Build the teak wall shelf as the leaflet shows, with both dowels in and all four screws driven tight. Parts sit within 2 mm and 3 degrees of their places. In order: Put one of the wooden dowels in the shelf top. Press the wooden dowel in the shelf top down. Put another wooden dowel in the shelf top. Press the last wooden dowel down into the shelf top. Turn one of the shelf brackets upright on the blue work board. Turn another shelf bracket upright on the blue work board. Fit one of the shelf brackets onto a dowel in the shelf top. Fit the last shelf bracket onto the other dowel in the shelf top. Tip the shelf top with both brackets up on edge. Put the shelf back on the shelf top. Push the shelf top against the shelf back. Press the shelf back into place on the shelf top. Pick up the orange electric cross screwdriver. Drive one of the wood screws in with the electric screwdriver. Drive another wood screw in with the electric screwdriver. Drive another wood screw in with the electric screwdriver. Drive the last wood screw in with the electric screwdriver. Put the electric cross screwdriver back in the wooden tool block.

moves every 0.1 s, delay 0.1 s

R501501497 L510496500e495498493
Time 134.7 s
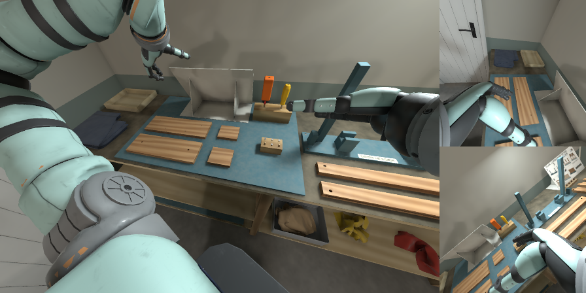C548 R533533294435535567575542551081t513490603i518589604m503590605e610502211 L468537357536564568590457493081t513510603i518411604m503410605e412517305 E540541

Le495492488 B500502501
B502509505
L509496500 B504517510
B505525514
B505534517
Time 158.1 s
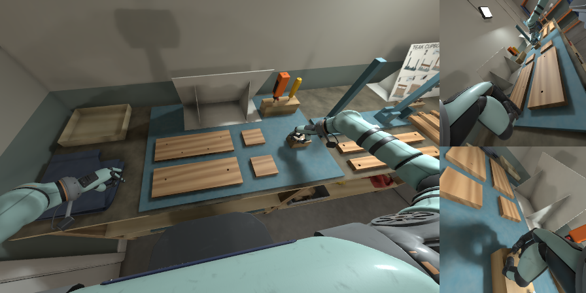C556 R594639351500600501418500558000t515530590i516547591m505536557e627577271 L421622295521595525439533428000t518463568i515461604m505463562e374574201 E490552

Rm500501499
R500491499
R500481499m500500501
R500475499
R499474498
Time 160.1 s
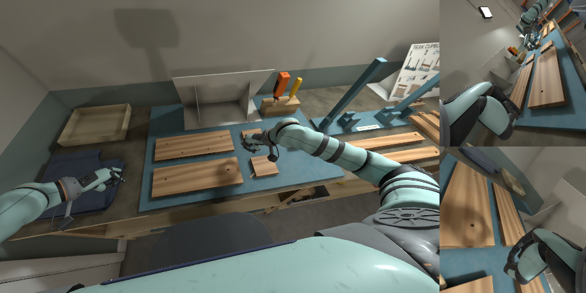C556 R535631332499600500420499560000t514534591i516544592m505537562e617586281 L421622295521595525439533428000t518463568i515461604m505463562e374573201 E490552

R502502489500502500500t501501499i501498498
R505510469500506499500t500497500i499503499m500500499
R507516454500509499500t500492500i499509500m500500501
R508517449500510499500t499491501i498511501
R507513459500508499500t500493500
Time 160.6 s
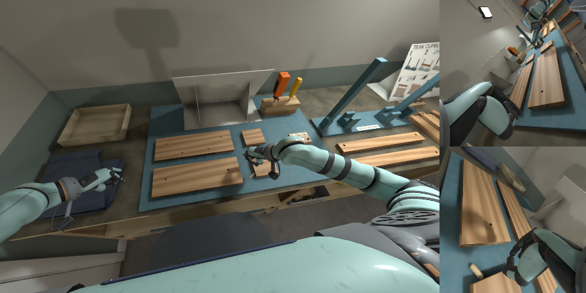C556 R538637315500600500428500569003t515528590i515550591m505537562e621591267 L421622295521595525439533428000t518463568i515461604m505463562e374573201 E490552

R503506479500504500500i499504500
hold
hold
hold
R501499499
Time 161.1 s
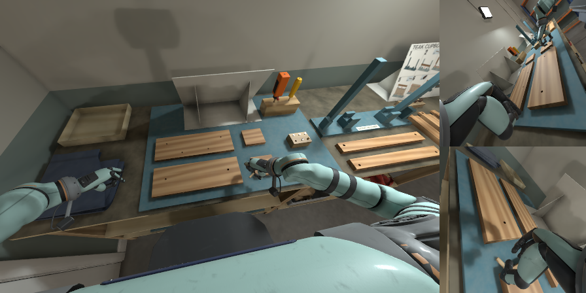C556 R538639310500600500430500572008t515525590i515554592m505537562e622593262 L421622295521595525439533428000t518463568i515461604m505463562e374574201 E490552

hold
R501503499
R500514499500501499500
R500519498
R501515498
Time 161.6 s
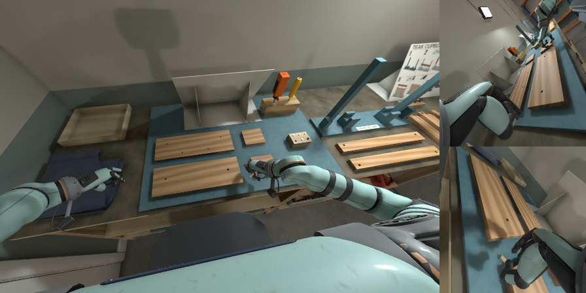C556 R538644310501600500431501572008t515524590i515554592m505537562e621594261 L421622295521595525439533428000t518463568i515461604m505463562e374574201 E490552

R500510499
R500508500
R501505499
R501502499
hold
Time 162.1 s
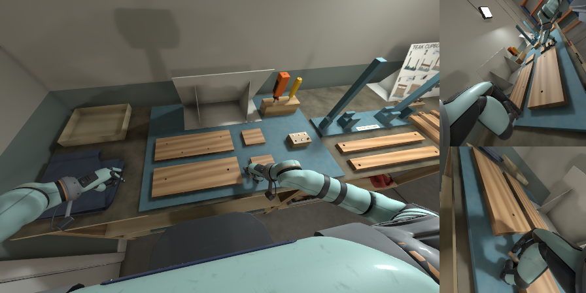C556 R539649310501600500431500572009t515524590i515554591m505537562e620597259 L421622295521595525439533428000t518463568i515461604m505463562e374574201 E490552

hold
Rt500502500i500499501
Rt500505500i500496501
hold
Ri500496501
Ri501496500
Ri501495500
Rt500496500
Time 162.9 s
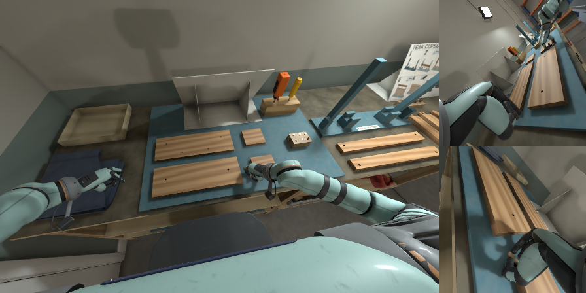C556 R539649310500600500431500572002t515529590i515551591m505537562e620597259 L421622295521595525439533428000t518463568i515461604m505463562e374574201 E490552

R501500499i500496501
Ri500496501
Ri500496501
Ri500495500
Rt500501500i500499500
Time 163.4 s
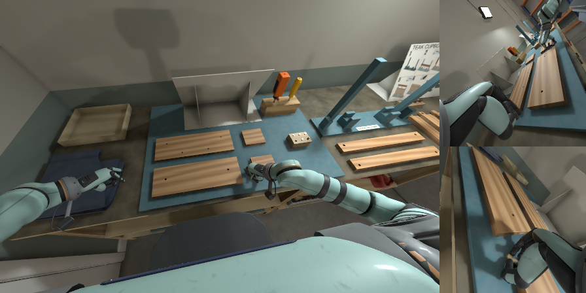C556 R538649310500600500431500572003t515526590i516546592m505537562e620597259 L421622295521595525439533428000t518463568i515461604m505463562e374574201 E490552

R502500498t500502500i500499499m500500498
Rt500503499
R501500499m500500497
Rt500502500i500499500
Rm500500498
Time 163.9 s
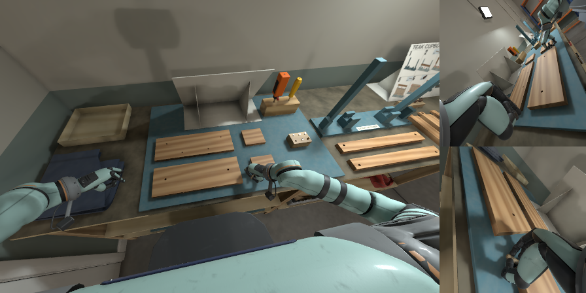C556 R539649310501600500431500572001t515527590i516545591m505537560e620597259 L421622295521595525439533428000t518463568i515461604m505463562e374574201 E490552

hold
Ri500498500
hold
hold
hold
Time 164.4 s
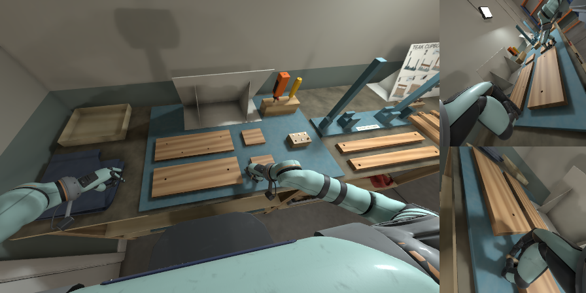C556 R539649310501600500431500572001t515527590i516545591m506537558e620597259 L421622295521595525439533428000t518463568i515461604m505463562e374574201 E490552

R501501499
hold
R501500499
R501497499
R501494499
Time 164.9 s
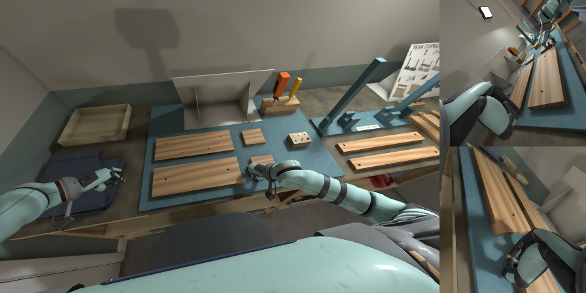C556 R539649310501600500431500572001t515527590i516545591m506537558e620597259 L421622295521595525439533428000t518463568i515461604m505463562e374574201 E490552

R500492500
R500490500 L502498499
R501488499t500503499i500497499 L510498501
R501486499 L517499502
R500483500 L520499503
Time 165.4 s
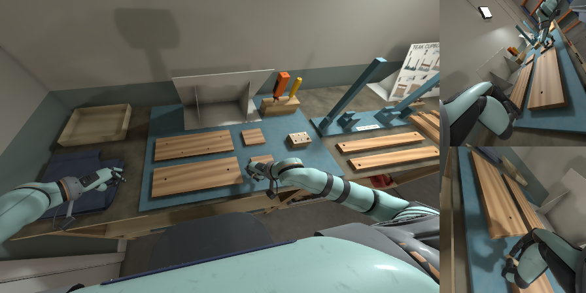C556 R539645310501600500431500572000t515527590i516544592m506537558e621595260 L423622296521595525439533428000t518463568i515461604m505463562e374574202 E490552

R499482500500501502500 L521498503
R496488501497504508500 L521498503
R493495503495507514500 L521499502
R491497503495508516500 L521498502
R491497502495509516500 L520498502
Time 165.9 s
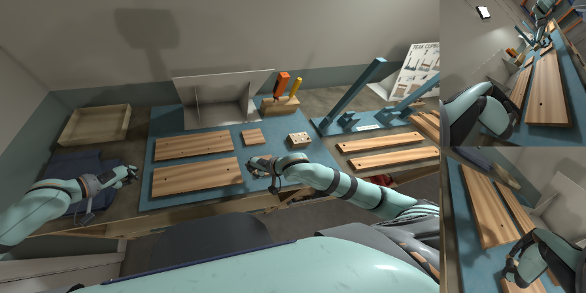C556 R536639310489599496436496576000t514528590i516544592m506537558e622593260 L434622297521595525439532428000t518463568i515461604m505463562e375580207 E490552

R491498502495509516500 L520499502
R490498502495508516500 L520499503
R491499503495508516500 L520498503
R491499503495509516500 L520498502
R491498502495509516500 L520499502
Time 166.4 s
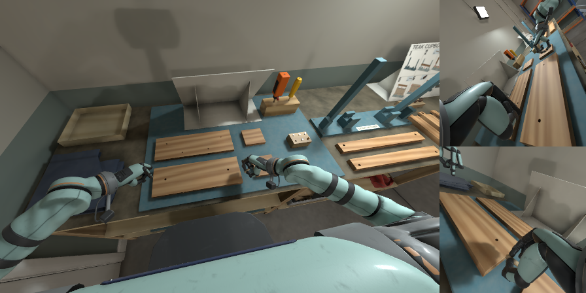C556 R530638312459591491452487586000t514528590i516544592m506537558e620598254 L445622299521595525439533428000t518463568i515461604m505463562e380591212 E490552

R490498502495508516500 L520499502
R490499502495508516500 L520498502e514520510
R490499502495509516500 L520498503
R490499502495509516500 L520499503
R490499501495508516500 L520499502
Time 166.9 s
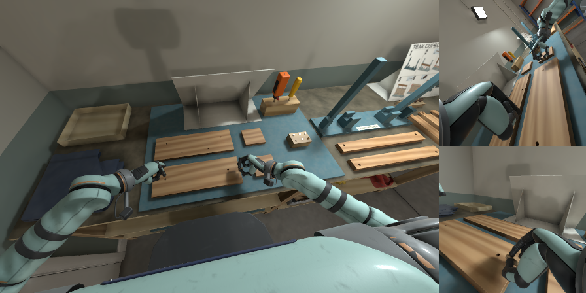C556 R523637314430571492473485595000t514528590i516544592m506537558e614605246 L457622301521595525439532428000t518463568i515461604m505463562e389603220 E490552

R490499501495508516500 L520499502
R490499501495509516500 L520498503
R489499501495509516500 L520498503
R489499502495508516500 L520498502
R489500502495508516500 L519499502
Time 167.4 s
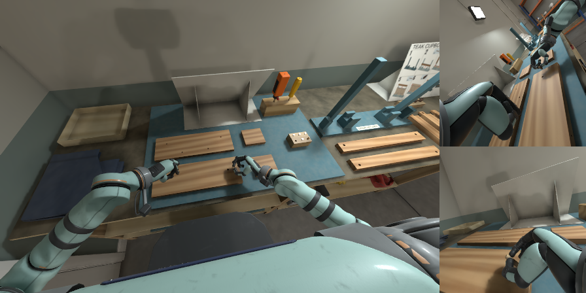C556 R517636315412548498491489599000t514528590i516544592m506537558e608611241 L467622303521595525439532428000t518463568i515461604m505463562e395609225 E490552

R490499501496508515500 L519499503
R491499500496507513500 L520499502
R493499500496506510500 L520498502
R495499500498504507500 L520498502
R497499500499503505500 L518499502
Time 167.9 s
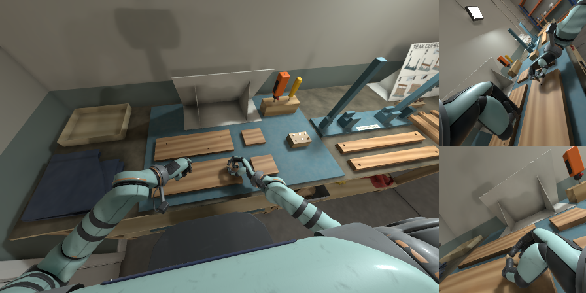C556 R511636316403522508508497600000t514528590i516544592m506537558e601615237 L480622305521595525439532428000t518463568i515461604m505463562e407616233 E490552

R498498500 L510499501
L503498500
R499498499500500500500 L500498499
hold
R500499499
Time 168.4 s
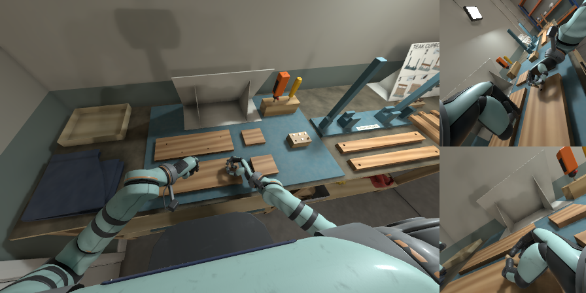C556 R510636317402519510510498600000t514528590i516544592m506537558e600616237 L483622305521595525439532428000t518463568i515461604m505463562e409617234 E490552

hold
hold
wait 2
L499499500
hold
hold
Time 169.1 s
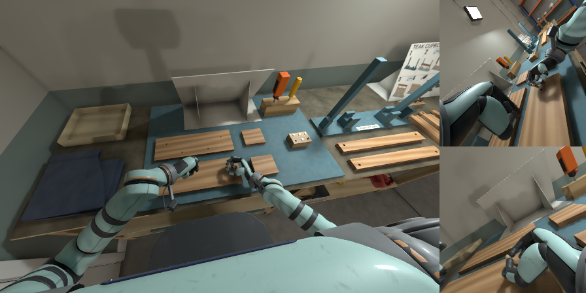C556 R510636317402519510509498600000t514528590i516544592m506537558e600616237 L483622306521595525439533428000t518463568i515461604m505463562e409617234 E490552

R500499499
R500502499
R500505499
R500506500
R499505499
R500503499
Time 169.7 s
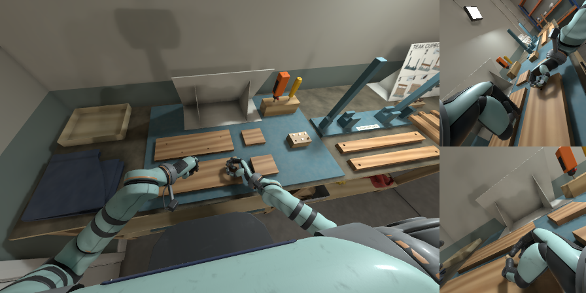C556 R510638317402519510510498600000t514528590i516544592m506537558e601616239 L483622306521595525439533428000t518463568i515461604m505463562e409617234 E490552

R500502499
hold
R500499499
R501499500
R502499500
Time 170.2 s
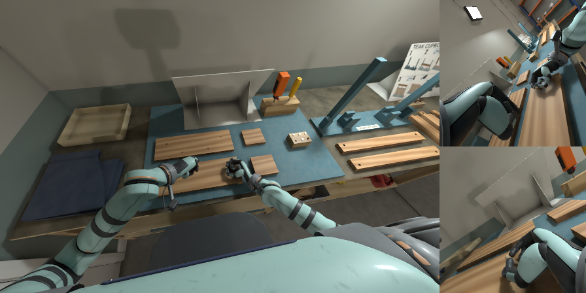C556 R510640317402519510509498600000t514528590i516544592m506537558e601615240 L483622306521595525439533428000t518463568i515461604m505463562e409617234 E490552

R502499499
R502499499
R502499500
R502499500
R502499499
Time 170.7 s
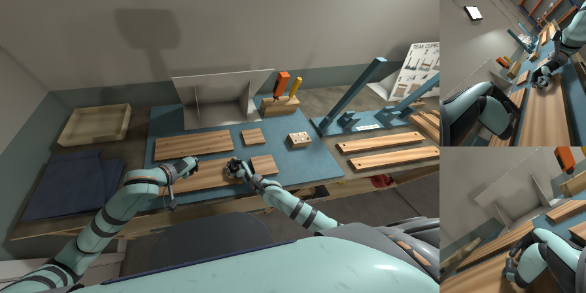C556 R511640317402519510509498600000t514528590i516544592m506537558e602615241 L483622306521595525439533428000t518463568i515461604m505463562e409617234 E490552

R502500499
R502500499
hold
hold
R500499499
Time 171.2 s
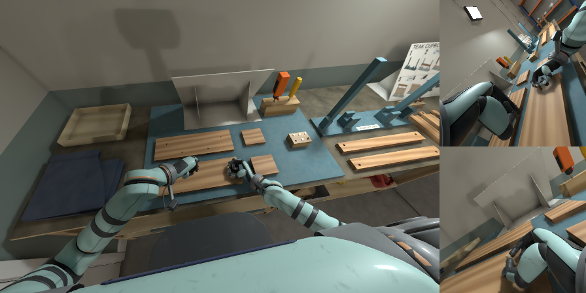C556 R512640317402519510509498600000t514528590i516544592m506537558e604614241 L483622306521595525439533428000t518463568i515461604m505463562e409617234 E490552

hold
hold
Rt500501500i500499499
Rt500501500i500500501
Rt500499500i500501500
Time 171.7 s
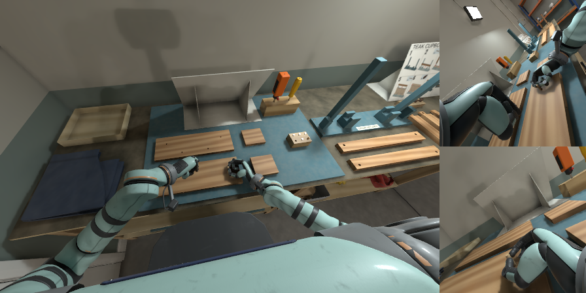C556 R512640317402519510509499600000t514528590i516544592m506537558e604614242 L483622306521595525439533428000t518463568i515461604m505463562e409617234 E490552

Rt500498500i500502500
Rt500497500i500503500
Rt500496500i499503500
Rt499492501i498511500m500500502
Rt500495500
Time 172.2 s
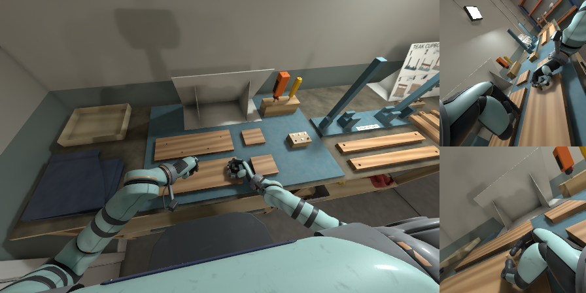C556 R512640317402519510509498600005t514525590i515548592m506537558e604614242 L483622306521595525439533428000t518463568i515461604m505463562e409617234 E490552

Rt500499500i499507499
Rm500500503
R502496499
R505493499
R509485498
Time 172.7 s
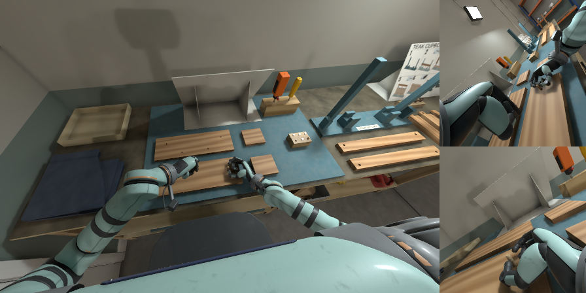C556 R513640317402519510509499600012t514522591i514556591m506536562e604614241 L483622306521595525439533428000t518463568i515461604m505463562e409617234 E490552

R512475498
R510476498
R504487499
hold
hold
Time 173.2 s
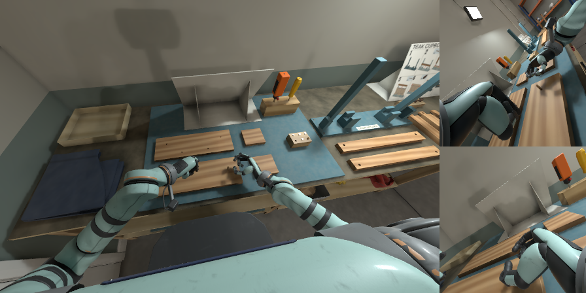C556 R517631316402520510510499600011t514522591i514556591m506537562e606612237 L483622306521595525439533428000t518463568i515461604m505463562e409617234 E490552

hold
R499498500501499500500
R497495503503497498500
R492490510507494494500
R486484518513491490500
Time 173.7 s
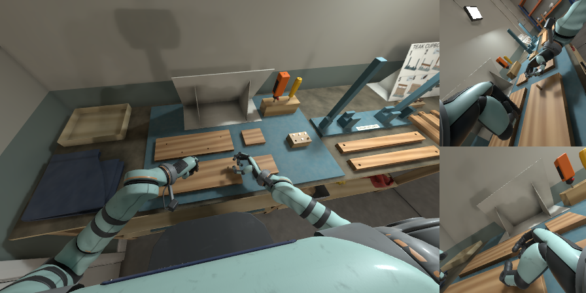C556 R516630318403521507506495600011t514522591i514556591m506537562e608611242 L483622306521595525439533428000t518463568i515461604m505463562e409617234 E490552

R482478525518488486500
R480471530522485482500e502486558
R480465534526484480500e501479564 Le503501498
R482458537529485478500
R486453538530487477500
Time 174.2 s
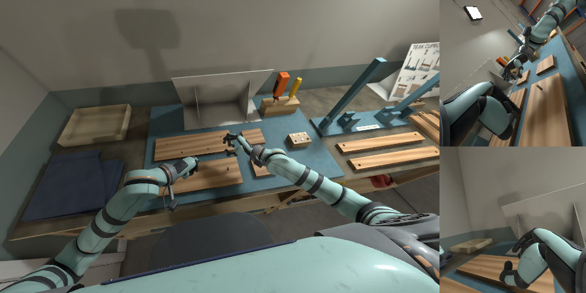C556 R506617333414550498474459587011t514522591i514556591m506537562e608602274 L483623306521595525439532428000t518463568i515461604m505463562e410618233 E490552

R489449537531489477500
R492448533530491478500e496454549
R496448529527493481500e496457538
R498453523523495484500e496461529
R500462517518497488500
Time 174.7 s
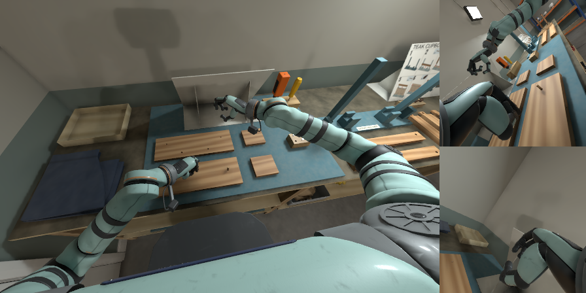C556 R503591353439577520439438550011t514522591i514556591m506537562e606578298 L483622305521595525439532428000t518463568i515461604m505463562e410618233 E490552

R501473510511499492500
R500486504505500496500
hold
hold
hold
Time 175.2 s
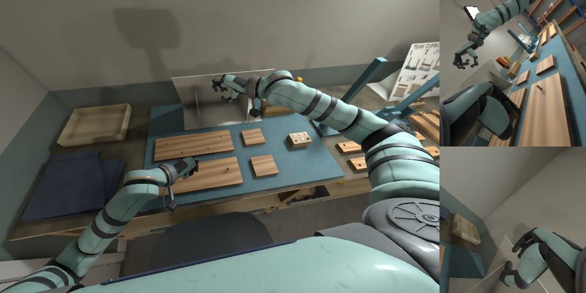C556 R503582358447579531432439540011t514522591i514556591m506537562e606572301 L483622305521595525439533428000t518463568i515461604m505463562e410618233 E490552

hold
hold
R500499498
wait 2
R520507498499500497500t500501500
R540516497497501494500t500502499i500498499m500500499
R547518497495501493500t500502500i500498500m499500500
R547518497495501493500t500502499m500500499
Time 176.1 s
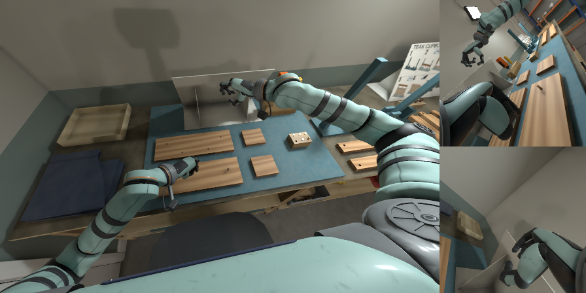C556 R512586357451582529429443542011t514523590i514556591m506537562e613568297 L483622305521595525439533428000t518463568i515461604m505463562e410618233 E490552

R546518497495501493500i500499500m500500498
R546519497495501492500t500500501m500500501
R546519498495501492500t500499501m500500501
R545518498495501493500
R546518497495501493500
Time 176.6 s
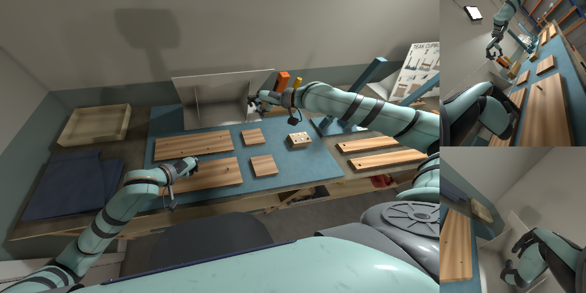C556 R541598356464591521423458548008t514524591i515554591m505536562e625559283 L483622305521595525439533428000t518463568i515461604m505463562e409618233 E490552

R546519497495501492500
R546519497496501492500
R546519498496501492500
R546519498495501492500
R546518497495501492500
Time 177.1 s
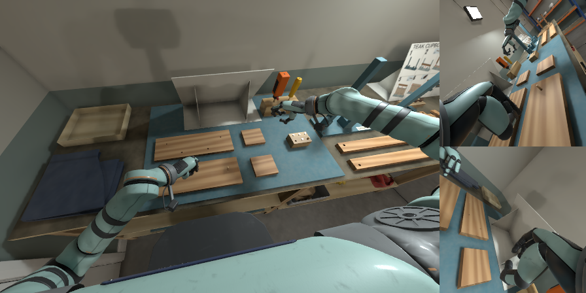C556 R567610355477596514419473553009t514524591i515554591m505536562e630558275 L483622305521595525439533428000t518463568i515461604m505463562e409618233 E490552

R545518497495501492500
R545518497495501492500
R546519497496501492500e501500498
R546519498496502492500
R545518498495502492500
